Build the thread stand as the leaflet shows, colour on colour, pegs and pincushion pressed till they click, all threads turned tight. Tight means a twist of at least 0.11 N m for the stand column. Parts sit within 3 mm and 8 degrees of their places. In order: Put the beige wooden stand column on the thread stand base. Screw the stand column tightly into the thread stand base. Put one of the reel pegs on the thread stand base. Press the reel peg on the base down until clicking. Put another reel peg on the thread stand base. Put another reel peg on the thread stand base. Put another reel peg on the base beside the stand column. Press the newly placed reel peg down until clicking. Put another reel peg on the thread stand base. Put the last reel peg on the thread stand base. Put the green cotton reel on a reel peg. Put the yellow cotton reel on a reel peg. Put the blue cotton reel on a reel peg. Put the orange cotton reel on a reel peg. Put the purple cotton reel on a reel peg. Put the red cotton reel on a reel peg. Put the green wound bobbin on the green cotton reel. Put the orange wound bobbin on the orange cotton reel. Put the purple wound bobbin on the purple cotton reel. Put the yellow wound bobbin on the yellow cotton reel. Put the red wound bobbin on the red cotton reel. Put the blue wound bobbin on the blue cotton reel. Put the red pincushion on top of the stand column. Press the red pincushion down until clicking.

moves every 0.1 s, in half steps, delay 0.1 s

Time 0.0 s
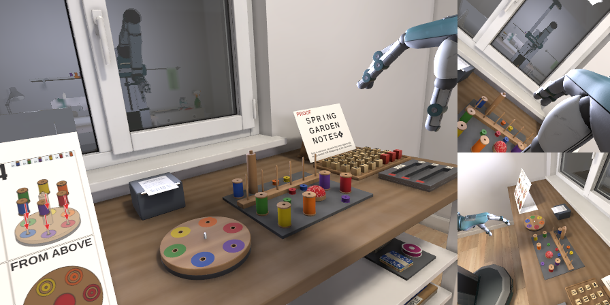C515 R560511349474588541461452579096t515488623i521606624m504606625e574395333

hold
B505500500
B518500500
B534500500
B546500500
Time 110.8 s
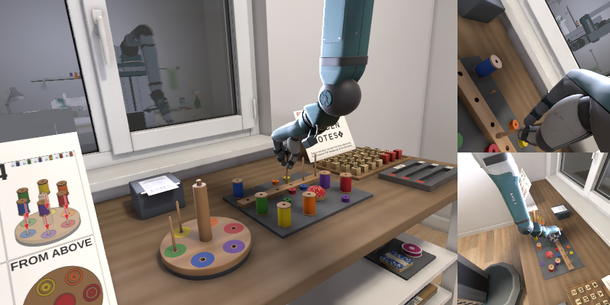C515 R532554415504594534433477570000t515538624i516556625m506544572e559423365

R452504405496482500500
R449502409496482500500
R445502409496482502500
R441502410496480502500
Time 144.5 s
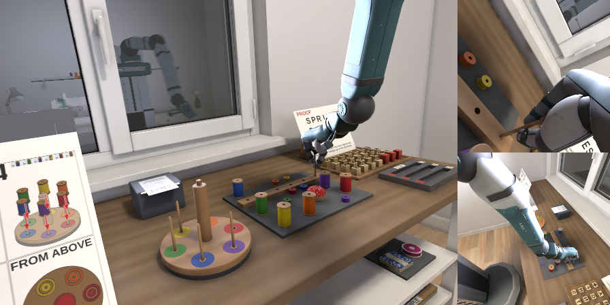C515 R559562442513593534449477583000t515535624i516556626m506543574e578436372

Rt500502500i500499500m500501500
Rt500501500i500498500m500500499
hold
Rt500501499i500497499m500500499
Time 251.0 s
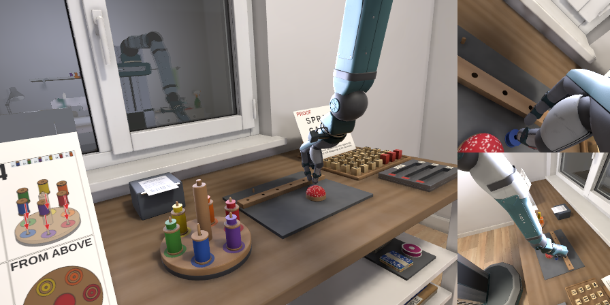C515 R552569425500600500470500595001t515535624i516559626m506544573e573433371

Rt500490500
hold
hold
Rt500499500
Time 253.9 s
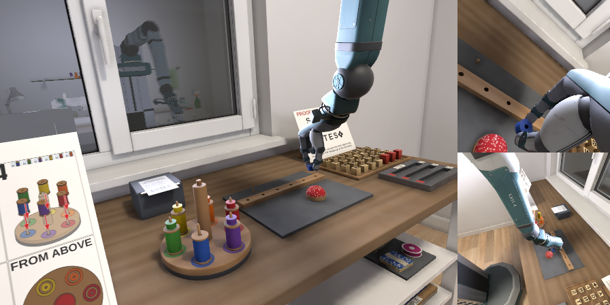C515 R547554414500600501464499593007t515530624i515561626m507544568e570418369

R427472415498478500500t501507499i501492498
R423482415498476500500t501508498m500500498
R419486415500476500500m500501498
R415488415500474500500m500501498
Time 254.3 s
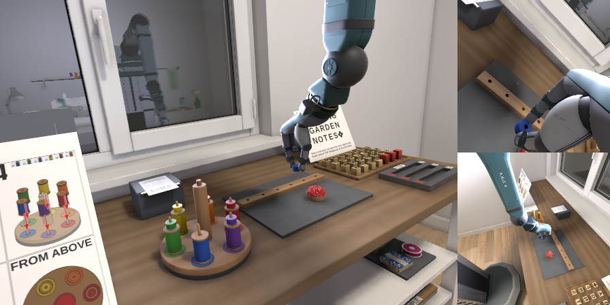C515 R533549397500600500450500586007t516530625i515561626m507544567e559410362

R413490417498474500500
R413492417498474500500m500500499
R413492417500474500500
R413494419500474500500
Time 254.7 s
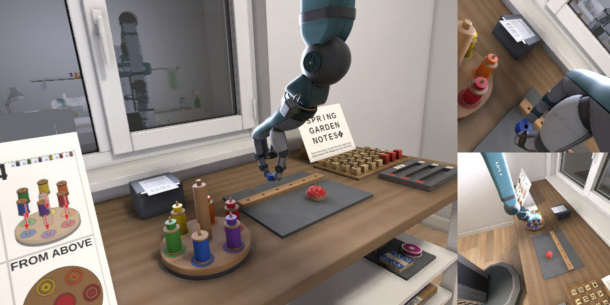C515 R516547380500600500434500575007t516531625i515561626m507545565e547407353

R411494420500474500500
R409496420500474500500
R409496422500476500500
R410498428500476502500
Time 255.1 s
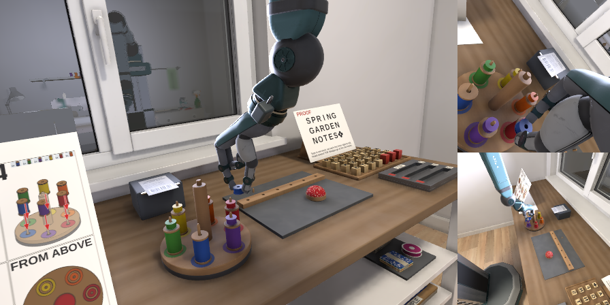C515 R498546364500600500421500561007t516531625i515561626m507545565e536406341

R420498437500480500500
R439502452498486500500
R460502469500492500500t500506499m500500499
R479502485500496502500i501493498
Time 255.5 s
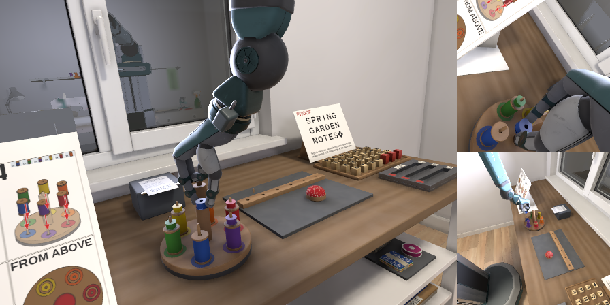C515 R483546353501600500414501550007t516531625i515561626m507545565e529407332

Rt501504499i501495498m500499501
Rt501506498m500499502
Rm500499503
R500504500
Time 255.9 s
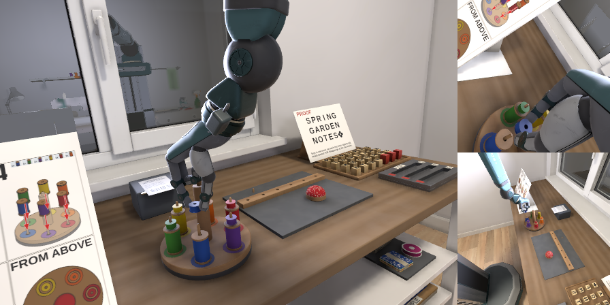C515 R481546352500600500413500549007t516530625i516561626m507544566e528408330

R502518502
R502528502
R502532502
R500528502
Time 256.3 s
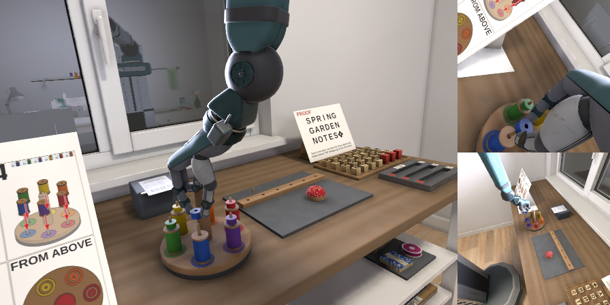C515 R482550352500600500413500550007t516530624i516561626m507543568e527411331

R502526500
R500524500
R502526500
R500522500
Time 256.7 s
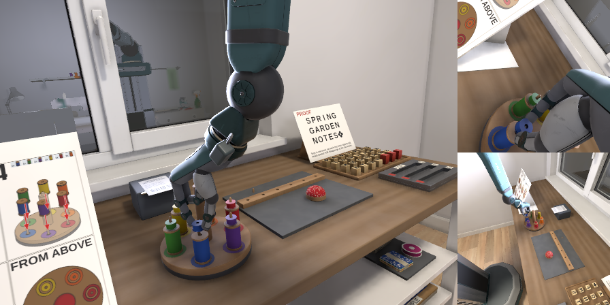C515 R482555352500600500413500550007t516530624i516561626m507543568e526416331

R500512500
R500504500
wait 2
Rt500503499i500496499
Rt500501500i500499500
R502498502t500499500i500502500
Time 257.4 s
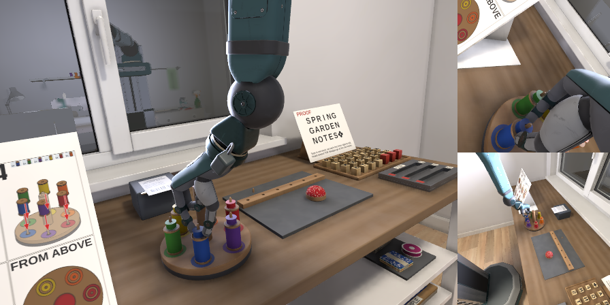C515 R482558352500600500413500550007t516530624i515561626m507543568e526419331

Rt500497500i500504500
R500500500t500493500i500508500m500500501
Rt500482500i500519500m500500502
Rt500481500i500520500m500499503
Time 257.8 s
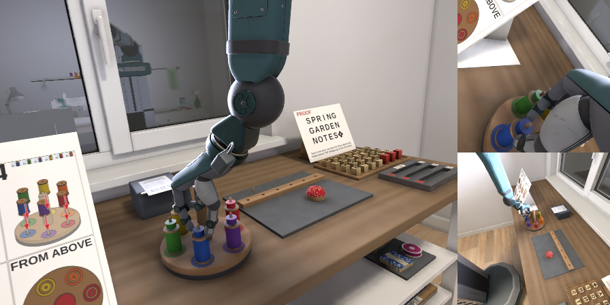C515 R482558352500600500413500550016t516525624i515568626m507543568e526419332

Rm500500505
hold
Rt500498500
Rm499500501
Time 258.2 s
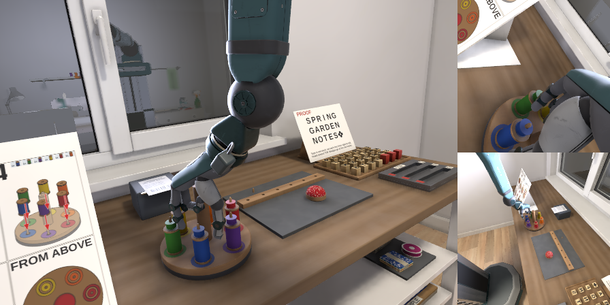C515 R482558352500600500413500550041t515508624i515585626m507543573e526419331

hold
R502494500m500500501
R510478501
R524466501500504500500
R554464509500508500500
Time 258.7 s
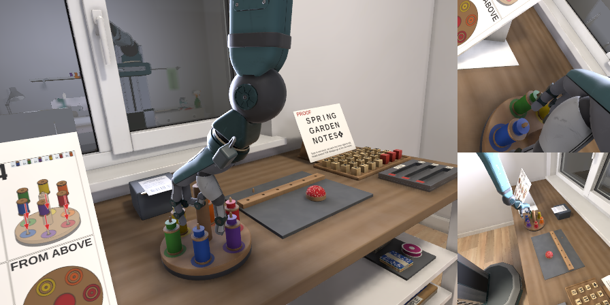C515 R483555352500600500413500550041t516508624i515585626m506543574e526417332

R579472521500514500500
R592486536500518500500
R593502550500522498500
R590512562500524498500
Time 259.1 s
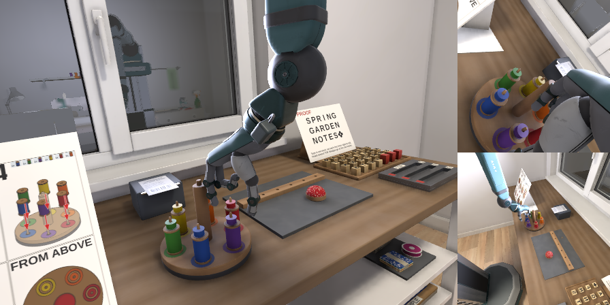C515 R499550357499600500419499559041t515508624i515586626m506543574e531410337

R588516567500526498500
R584518571500526500500
R582520575500526500500
R577522579500526498500
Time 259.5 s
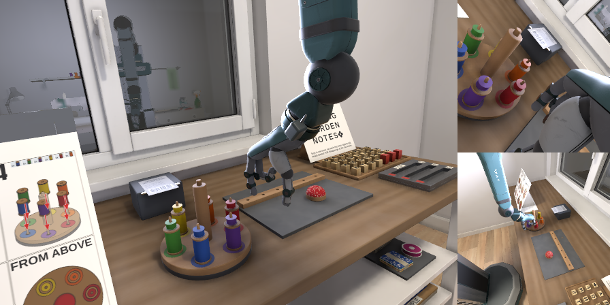C515 R516554371500600500432500573041t515508624i515586626m506543574e540412349

R575522583500526498500
R573522585500526500500
R573522585502524500500
R571522585502522500500
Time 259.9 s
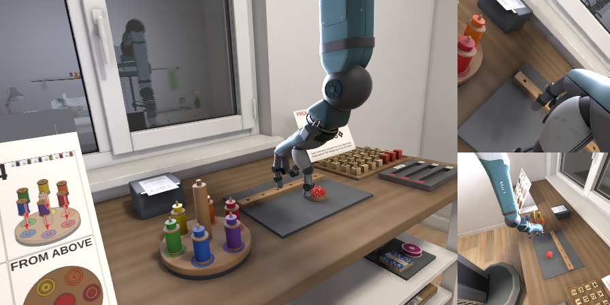C515 R531558388500600499446500584041t515508624i515586626m506543574e552417359

R569522584500522498500
R567520580500520500500
R560518572502518500500
R545512551502512500500
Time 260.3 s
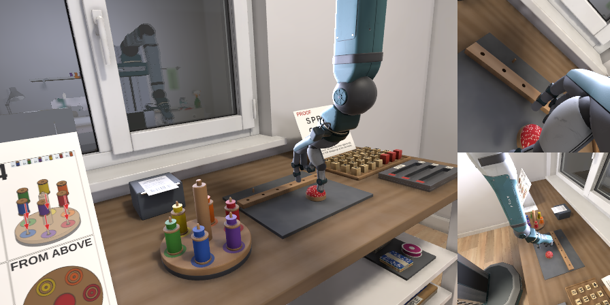C515 R544563405500600500460500592041t515508624i515586626m506543574e564422367

R532508534500508500500
hold
R508502504
hold
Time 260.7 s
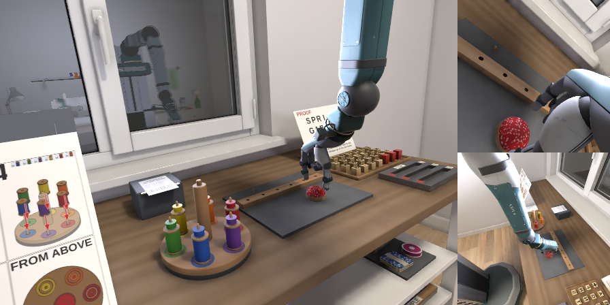C515 R550564411500600500465500594041t515508624i515586626m506543574e569425369

hold
R500518500
R500536500500500500500
R500544500
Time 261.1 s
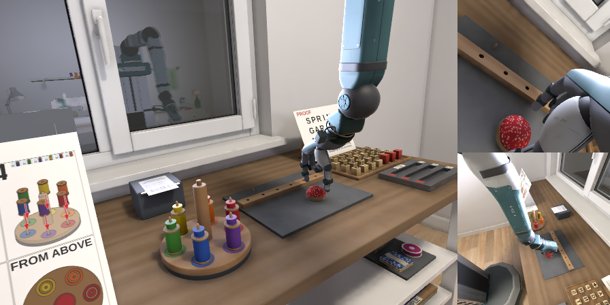C515 R550567411500600500465500594041t515508624i515586626m506543574e569427369

R500538502
R500522500
hold
R500500500
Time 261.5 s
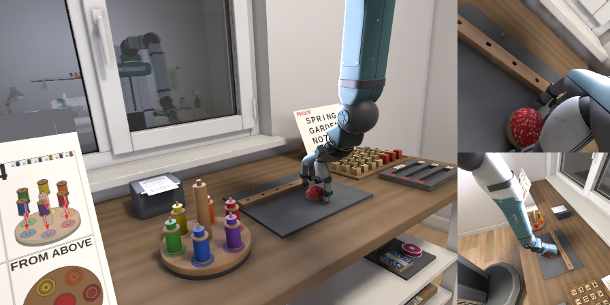C515 R550573411500600500465500594041t515508624i515586626m506543574e569434370

hold
Rt500504500i500497500
hold
Rt500504500i500497500
Rt500504500i500496500
Ri500496500
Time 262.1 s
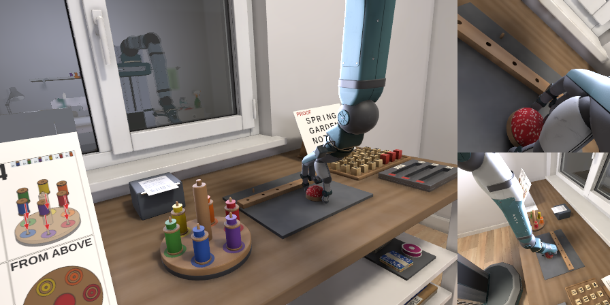C515 R550573411500600500465500594037t516512624i515583626m506543574e569434370

Rt500503500i500496500
Rt500503500i500495500
Rt500504500i500495500
Rt500504500i500494500
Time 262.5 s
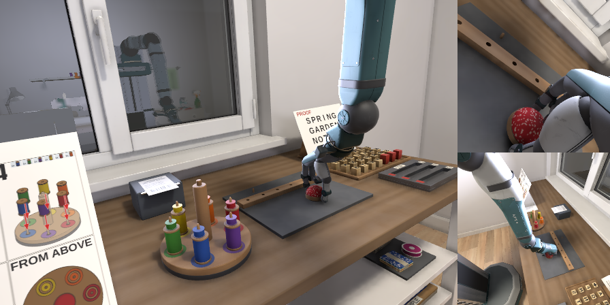C515 R550573411500600500465500594031t515515624i515578626m506543574e569434370

Ri500496499m500500499
Rt501509499i501491498m500500497
Rt501514498i501487497
R498498498i501488498m500500497
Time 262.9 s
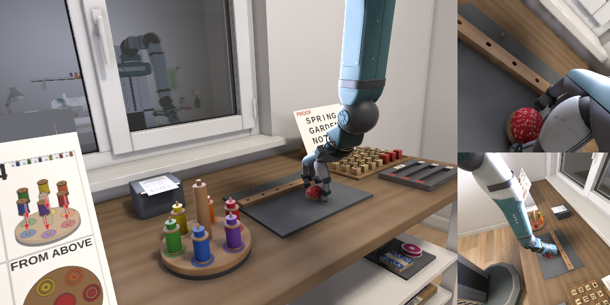C515 R550573411500600500465500594028t515516625i515575625m507543572e569434370

R487488491500496500500t501515498i501487498m500500497
R471474482500492500500m500500497
R448460469500488500500m500500497
R429452456500482500500
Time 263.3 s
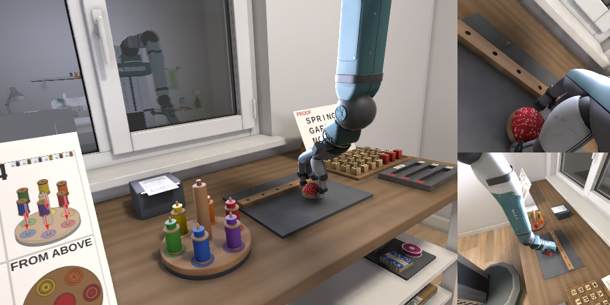C515 R546570408500600500461500592027t515517625i515575625m507543569e567432369

R419448447500478500500m500500497
R415444445500478500500
R413442447500478500500m500500497
R411442446500478500500
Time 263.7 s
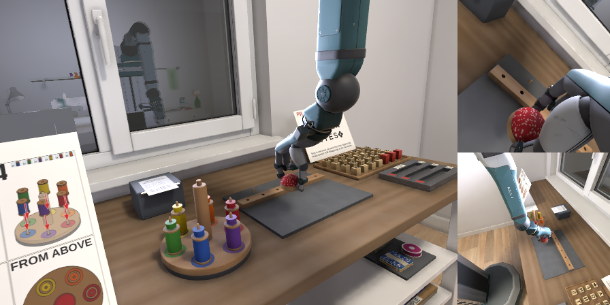C515 R529558398500600500448500585027t515517625i515575625m507544566e557421363

R411442444498478500500
R411442444498478500500m500501499
R409444442500478502500
R409446442500478502500
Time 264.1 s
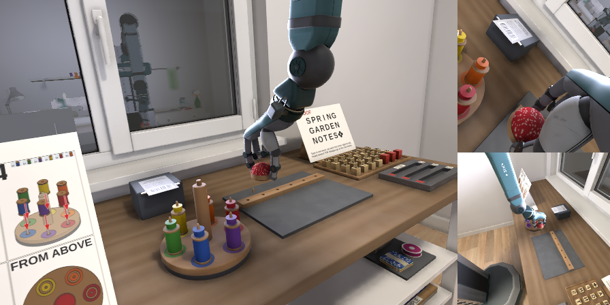C515 R511546387500600500435500576027t515517625i515575625m507544564e547409354

R409448442498478500500
R409450442498478500500
R411462442500480500500
R417476447500482500500
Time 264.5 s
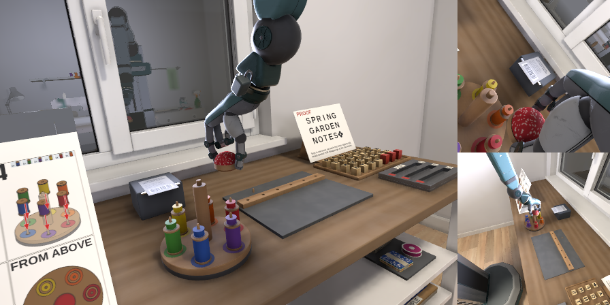C515 R493536375500600500424500564028t515517625i515575625m507544563e539400342

R436498458500486500500
R461516476
R485516487
R494506496500500502500
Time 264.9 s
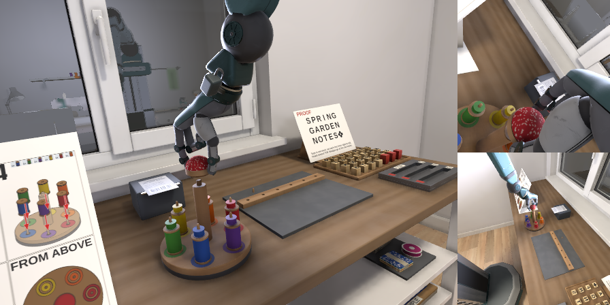C515 R482536368500600500418500558028t515517625i515575625m507544563e534401336

hold
R500500498t500513498m500501499
hold
R502508500
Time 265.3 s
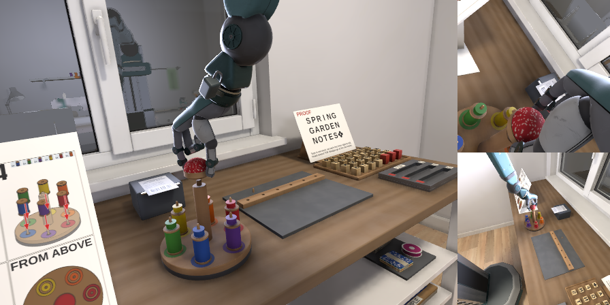C515 R482536368500600500418500558028t515517625i515575625m507545563e533402336

R502518498
R502522498
R500518500
hold
